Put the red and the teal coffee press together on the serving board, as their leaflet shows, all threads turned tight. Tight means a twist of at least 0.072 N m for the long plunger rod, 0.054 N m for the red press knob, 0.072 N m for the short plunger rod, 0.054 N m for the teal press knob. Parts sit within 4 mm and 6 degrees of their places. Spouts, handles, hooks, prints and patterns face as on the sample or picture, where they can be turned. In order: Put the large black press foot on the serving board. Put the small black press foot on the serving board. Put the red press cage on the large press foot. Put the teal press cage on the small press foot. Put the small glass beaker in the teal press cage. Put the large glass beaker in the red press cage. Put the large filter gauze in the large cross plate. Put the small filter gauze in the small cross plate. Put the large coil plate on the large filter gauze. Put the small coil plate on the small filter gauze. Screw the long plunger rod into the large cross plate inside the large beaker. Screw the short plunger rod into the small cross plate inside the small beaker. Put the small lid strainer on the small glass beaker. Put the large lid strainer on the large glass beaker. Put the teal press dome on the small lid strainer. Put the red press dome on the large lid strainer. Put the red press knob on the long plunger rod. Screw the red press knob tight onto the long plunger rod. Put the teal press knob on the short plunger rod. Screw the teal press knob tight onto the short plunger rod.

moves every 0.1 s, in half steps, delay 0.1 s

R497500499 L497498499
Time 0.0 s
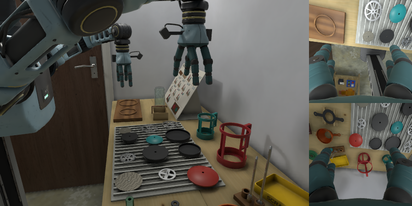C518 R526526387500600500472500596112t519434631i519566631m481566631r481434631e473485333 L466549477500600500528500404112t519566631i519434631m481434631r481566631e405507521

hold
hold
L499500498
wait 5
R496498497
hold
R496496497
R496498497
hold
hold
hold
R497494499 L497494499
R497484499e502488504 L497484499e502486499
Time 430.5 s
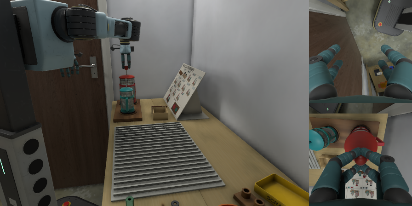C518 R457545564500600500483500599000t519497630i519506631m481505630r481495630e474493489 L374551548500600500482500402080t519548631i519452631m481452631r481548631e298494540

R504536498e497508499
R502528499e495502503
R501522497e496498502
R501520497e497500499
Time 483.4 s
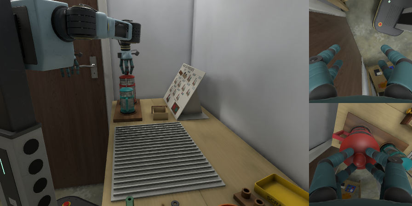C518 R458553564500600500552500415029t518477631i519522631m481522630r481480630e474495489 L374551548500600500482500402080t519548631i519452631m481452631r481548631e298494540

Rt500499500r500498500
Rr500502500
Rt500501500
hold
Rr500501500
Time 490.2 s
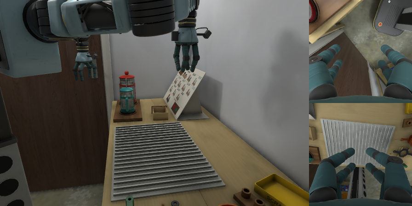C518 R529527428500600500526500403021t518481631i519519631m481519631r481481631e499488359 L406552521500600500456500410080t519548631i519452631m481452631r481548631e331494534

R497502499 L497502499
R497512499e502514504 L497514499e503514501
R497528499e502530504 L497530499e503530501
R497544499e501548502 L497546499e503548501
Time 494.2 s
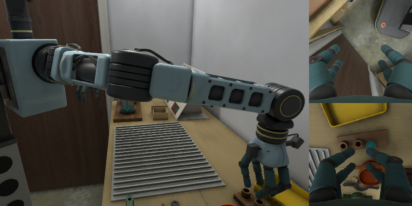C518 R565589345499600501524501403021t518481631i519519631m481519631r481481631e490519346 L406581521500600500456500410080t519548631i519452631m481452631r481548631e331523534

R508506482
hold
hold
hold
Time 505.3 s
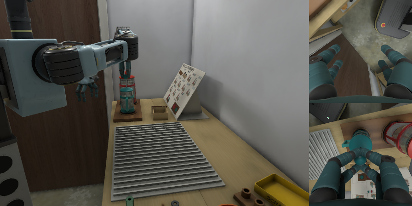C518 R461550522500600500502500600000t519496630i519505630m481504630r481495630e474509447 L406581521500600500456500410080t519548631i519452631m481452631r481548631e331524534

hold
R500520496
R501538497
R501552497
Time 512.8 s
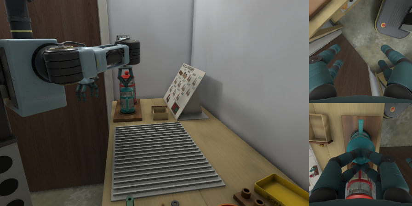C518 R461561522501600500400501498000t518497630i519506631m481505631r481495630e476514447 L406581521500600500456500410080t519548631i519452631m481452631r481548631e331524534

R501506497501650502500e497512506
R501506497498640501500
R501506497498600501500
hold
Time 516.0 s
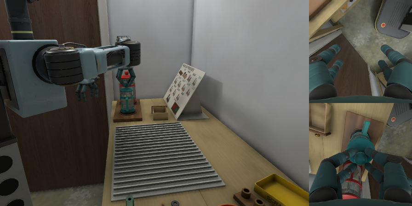C518 R461561522500600500412500453016t518484631i519516631m481517632r481485631e476515447 L406581521500600500456500410080t519548631i519452631m481452631r481548631e331524534

R501498497500360500500
R498500496500360500500
R498498496500360500500
R500500496500360500500
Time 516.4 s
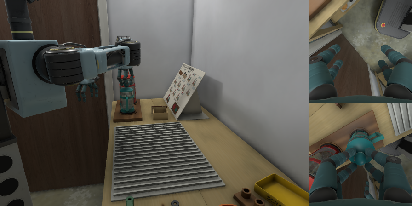C518 R461561522500600500476500403016t518484631i519516631m481517632r481485631e476515447 L406581521500600500456500410080t519548631i519452631m481452631r481548631e331524534

R501498497500360500500
R501500497501360502500
R501498497501360502500
R500500496501360502500
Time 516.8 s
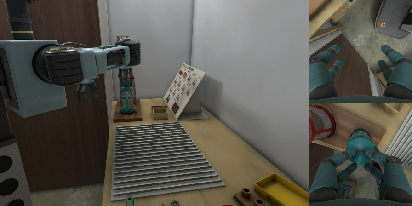C518 R461561522500600500557500418016t518484631i519516631m481517632r481485631e476515447 L406581521500600500456500410080t519548631i519452631m481452631r481548631e331524534

R500498496502360499500
R500498496502360499500
R501498497500360500500
R501500497500360500500
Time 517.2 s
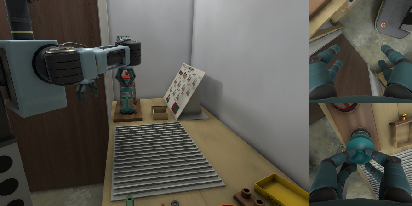C518 R462561522500600500599500487016t518484631i519516631m481517632r481485631e476515446 L406581521500600500456500410080t519548631i519452631m481452631r481548631e331524534

R499500498500360500500
R501500497500360500500
R500498496500360500500
R500498496500360500500
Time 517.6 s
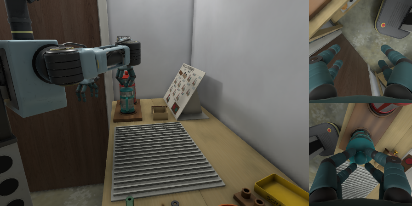C518 R461562522500600500575500566016t518484631i519516631m481517632r481485631e476515447 L406581521500600500456500410080t519548631i519452631m481452631r481548631e331524534

R500498496500360500500
R501500497500366500500
R501500497500406500500
R501498497500450500500
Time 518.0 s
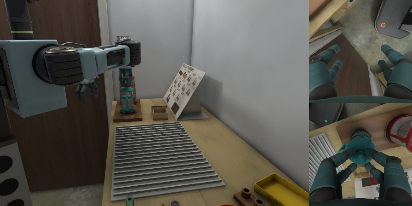C518 R462561522500600500504500600016t518484631i519516631m481517632r481485631e476514447 L406581521500600500456500410080t519548631i519452631m481452631r481548631e331524534

hold
hold
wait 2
Rt500504500i500495500m500494499r500504500
hold
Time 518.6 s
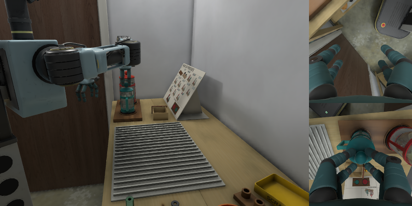C518 R462561522500600500491500600016t518484631i519516631m481517632r481485631e476514447 L406581521500600500456500410080t519548631i519452631m481452631r481548631e331524534

Rt500504500i500495500m500494499r500504500
Rt500504500i500495500m500495500r500504500
Rt500504500i500495500m500496500r500504500
Rt500504500i500495500m500496500r500504500
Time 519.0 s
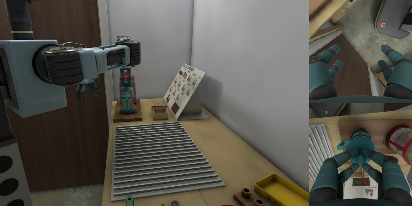C518 R462561522500600500491500600006t518488631i519511631m481510631r481489631e476514447 L406581521500600500456500410080t519548631i519452631m481452631r481548631e331524534

Rt500499500i500500499m500495500r500504500
Ri500500499r500505500
Rt500505498i500492497m500493497r500506497
Rt500516493i500477489m500481489r500519489
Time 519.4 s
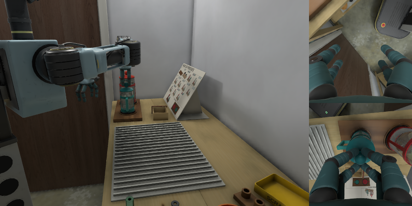C518 R462561522500600500491500600004t518489631i519509631m481507632r481492631e476514447 L406581521500600500456500410080t519548631i519452631m481452631r481548631e331524534

Rt500520490i500471483m500473482r500527483
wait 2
Ri500474483m500474483r500526483
Rt500517490i500473482m500474482
hold
R500500496m500473482r500527482
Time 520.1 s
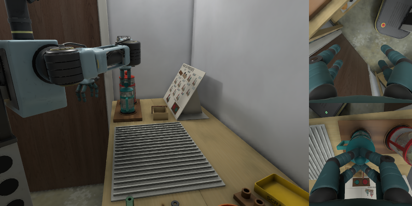C518 R462561522500600500491500600000t519494629i519505630m481505630r481494630e476514447 L406581521500600500456500410080t519548631i519452631m481452631r481548631e331524534

R500504496t500517491
R500506496500526500500
R501506497500570500500
R501506497500610500500t500519489i500470479m500470479r500530479
R501504497500632500500t499521487i500467475m500468475r500532475
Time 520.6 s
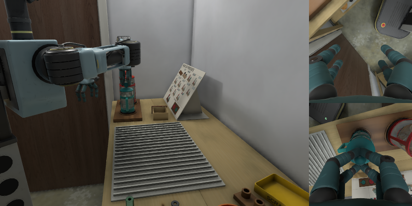C518 R462562522500600500514500599000t519494629i519504630m481505630r481494630e476515447 L406581521500600500456500410080t519548631i519452631m481452631r481548631e331524534

R500504496501640502500t499522486i500466474m500467474r500533474
R500504496501642502500
R500504496500642500500
R499504498500642500500
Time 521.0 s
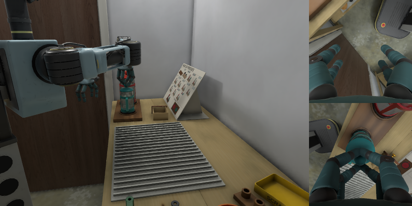C518 R462562522499600500582500557000t519494629i519504630m481505630r481495630e476515446 L406581521500600500456500410080t519548631i519452631m481452631r481548631e331524534

R499504498500640500500
R501504497500640500500
R500504496500642500500
R500504496500642500500
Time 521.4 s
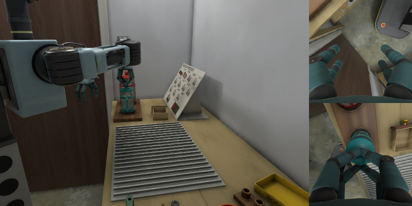C518 R462562522500600500597500477000t519494629i519504630m481505630r481495630e476515447 L406581521500600500456500410080t519548631i519452631m481452631r481548631e331524534

R499504498500642500500
R499504498500642500500
R499504498500642500500
R501504497500642500500
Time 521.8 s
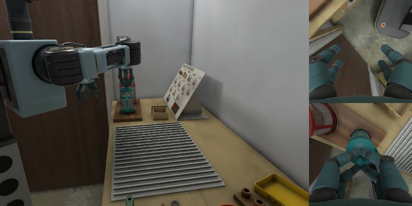C518 R461562522500600500547500412000t519494629i519504630m481505630r481495630e476514447 L406581521500600500456500410080t519548631i519452631m481452631r481548631e331524534

R501504497500642500500e498510501
R501504497500642500500
R501504497500640500500
R501504497500640500500
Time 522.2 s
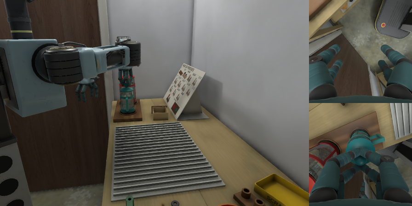C518 R461562522500600500466500406000t519494629i519504630m481505630r481495630e476515447 L406581521500600500456500410080t519548631i519452631m481452631r481548631e331524534

R501504497500642500500
R501504497500642500500
R501504497500642500500
R501504497500642500500
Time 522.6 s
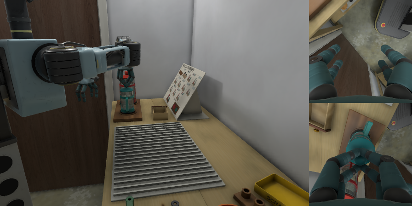C518 R461562522501600500407501463000t519494629i519504630m481505630r481495630e476515447 L406581521500600500456500410080t519548631i519452631m481452631r481548631e331524534

R501504497500642500500
R501504497500642500500
R500504496501642502500
R500504496501642502500
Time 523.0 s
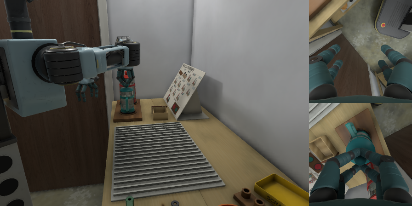C518 R461562522501600500411501545000t519494629i519504630m481505630r481495630e476515447 L406581521500600500456500410080t519548631i519452631m481452631r481548631e331524534

R500504496500616500500
R501504497500572500500
hold
hold
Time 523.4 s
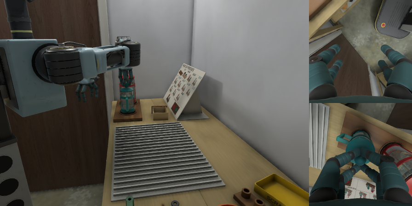C518 R461562522500600500452500588000t519494629i519504630m481505630r481495630e476515447 L406581521500600500456500410080t519548631i519452631m481452631r481548631e331524534

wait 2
Ri500467474r500532475
Rt500515491i500476483m500476483r500524483
Rt500501499i500495496m500495496r500506496
Rt500491502i500510501m500510501r500491501
Rt500490502i500511502m500511502r500490502
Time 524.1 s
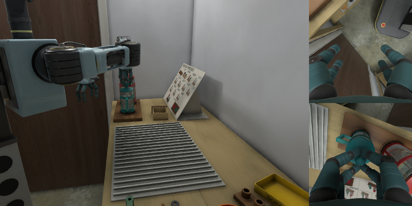C518 R461562522500600500454500589000t519493629i519505629m481506629r481494629e476515447 L406581521500600500456500410080t519548631i519452631m481452631r481548631e331524534

Ri500511502r500490502
R500500496i500508502m500506501r500493502
Ri500503500m500502500r500497500
Rr500499500
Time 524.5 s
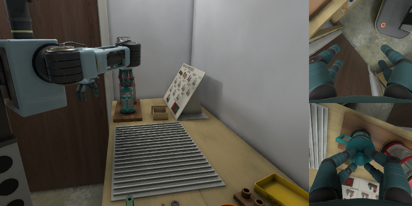C518 R461563522500600500454500589016t519484631i519516631m481516631r481484631e476516447 L406581521500600500456500410080t519548631i519452631m481452631r481548631e331524534

hold
hold
R501494497500454500500
R501490497500406500500
R500492496500372500500
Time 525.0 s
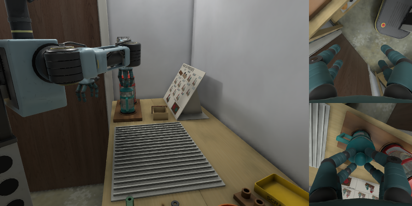C518 R461562522500600500442500582016t519484631i519516631m481516631r481484631e476515447 L406581521500600500456500410080t519548631i519452631m481452631r481548631e331524534

R500496496500362500500
R500498496500360500500
R501498497500360500500
R501498497500360500500
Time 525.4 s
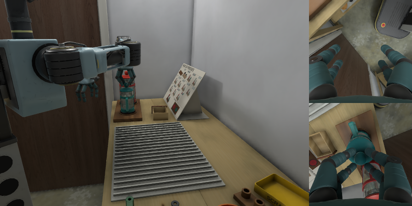C518 R461562522500600500401500513016t519484631i519516631m481516631r481484631e476515447 L406581521500600500456500410080t519548631i519452631m481452631r481548631e331524534

R501498497500360500500
R498498496500360500500
R498500496500360500500
R500500496500360500500
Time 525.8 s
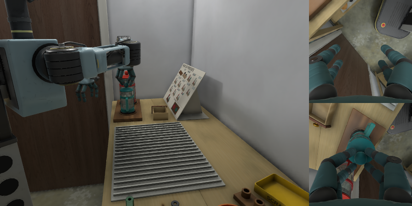C518 R461561522500600500424500435016t519484631i519516631m481516631r481484631e476515447 L406581521500600500456500410080t519548631i519452631m481452631r481548631e331524534

R501500497502360499500
R501498497502360499500
R501498497500360500500
R500498496500360500500
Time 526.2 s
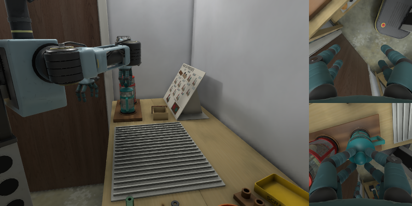C518 R462562522501600500498500400016t519484631i519516631m481516631r481484631e476515447 L406581521500600500456500410080t519548631i519452631m481452631r481548631e331524534

R500500496500360500500
R500500496500360500500
R501500497500360500500
R499498498501360502500
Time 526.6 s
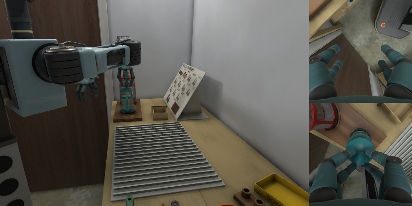C518 R462562522500600500573500432016t519484631i519516631m481516631r481484631e476514447 L406581521500600500456500410080t519548631i519452631m481452631r481548631e331524534

R499498498501360502500
R500498496500360500500
R500500496500360500500
R500500496500360500500
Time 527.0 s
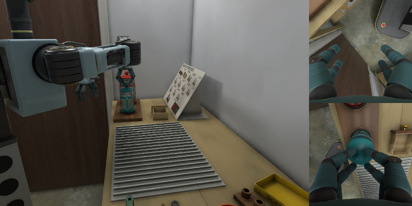C518 R461562522500600500600500509016t519484631i519516631m481516631r481484631e476514447 L406581521500600500456500410080t519548631i519452631m481452631r481548631e331524534

R501498497500360500500
R501498497500358500500
R501498497500358500500
R500500496501360502500
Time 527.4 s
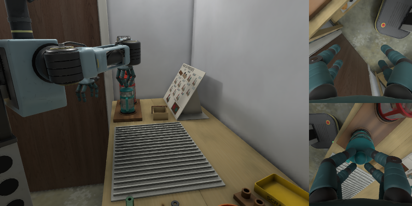C518 R461562522500600500559500581016t519484631i519516631m481516631r481484631e476514447 L406581521500600500456500410080t519548631i519452631m481452631r481548631e331524534

R500500496501368502500
R501500497500406500500
R501498497
hold
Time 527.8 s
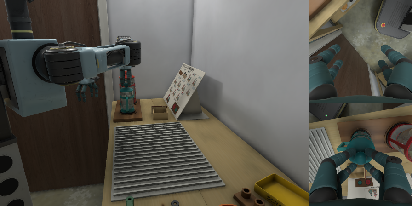C518 R462562522500600500494500600016t519484631i519516631m481516631r481484631e476514447 L406581521500600500456500410080t519548631i519452631m481452631r481548631e331524534

hold
hold
Rt500505500i500496500m500495500r500505500
hold
Rt500505500i500496500m500495500r500505500
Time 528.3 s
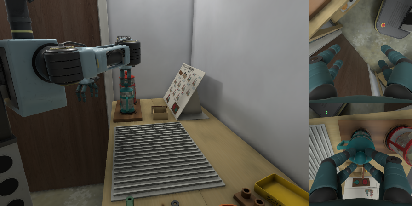C518 R462562522500600500490500600015t519485631i519516631m481515631r481484631e476514447 L406581521500600500456500410080t519548631i519452631m481452631r481548631e331524534

Rt500505500i500496500m500495500r500505500
Rt500505500i500496500m500495500r500505500
Rt500505500i500496500m500495500r500505500
Rt500505500i500496500m500495500r500505500
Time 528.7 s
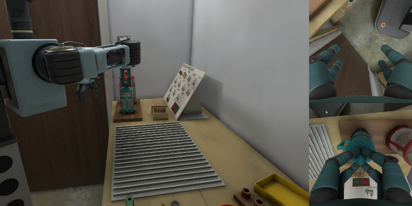C518 R462562522500600500491500600003t519491631i519511631m481509631r481491631e476514447 L406581521500600500456500410080t519548631i519452631m481452631r481548631e331524534

Rt500505498i500494498m500493497r500507497
Rt500515492i500478489m500477487r500523488
Rt499524485i500466477m500465475r500534476
Rt499525483i500464473m500463471r500537471
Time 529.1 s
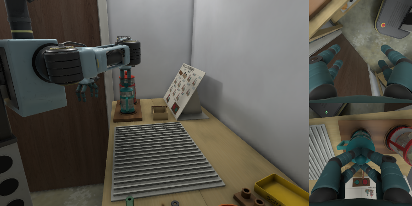C518 R462562522500600500491500600000t519495631i519507631m481506631r481494631e476514447 L406581521500600500456500410080t519548631i519452631m481452631r481548631e331524534

Rr500536472
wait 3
R498502496
R498506496500508500500
R500506496500546500500
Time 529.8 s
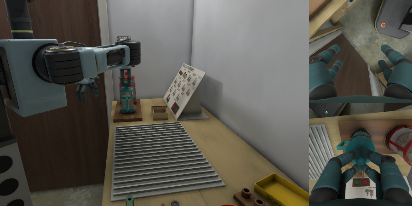C518 R461562522500600500491500600000t519497630i519506630m481505631r481495631e476514447 L406581521500600500456500410080t519548631i519452631m481452631r481548631e331524534

R501506497500590500500
R501504497501624502500
R501504497501636502500
R501504497500640500500
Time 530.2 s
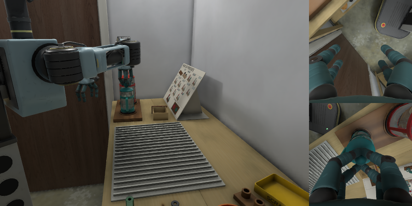C518 R461562522500600500542500591000t519497630i519506630m481505631r481496631e476514447 L406581521500600500456500410080t519548631i519452631m481452631r481548631e331524534

R501504497500642500500
R501504497500642500500
R500504496500642500500
R500504496500642500500
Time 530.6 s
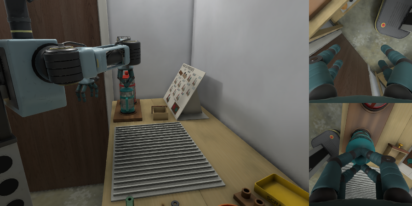C518 R461562522500600500596500530000t519497630i519506630m481505631r481496631e476514447 L406581521500600500456500410080t519548631i519452631m481452631r481548631e331524534

R501504497500642500500
R501504497500642500500e498510501
R501504497500642500500
R500504496500642500500
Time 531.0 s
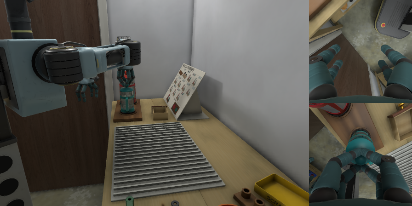C518 R461562522500600500586500448000t519497630i519506630m481505631r481496631e476514447 L406581521500600500456500410080t519548631i519452631m481452631r481548631e331524534

R500504496500642500500
R501504497500642500500
R501504497500642500500
R501504497500642500500
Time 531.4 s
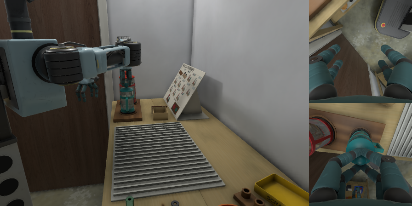C518 R461562522500600500518500402000t519497630i519506630m481505631r481496631e476515447 L406581521500600500456500410080t519548631i519452631m481452631r481548631e331524534

R501504497500642500500
R501504497500640500500
R500504496500640500500
R500504496500642500500
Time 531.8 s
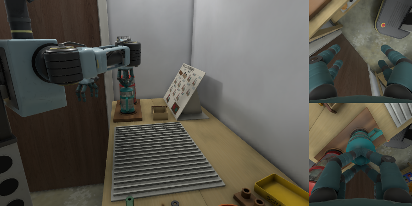C518 R461562522500600500439500421000t519497630i519506630m481505631r481495631e476515447 L406581521500600500456500410080t519548631i519452631m481452631r481548631e331524534

R501504497500642500500
R501504497498642501500
R501504497498642501500
R501504497500642500500
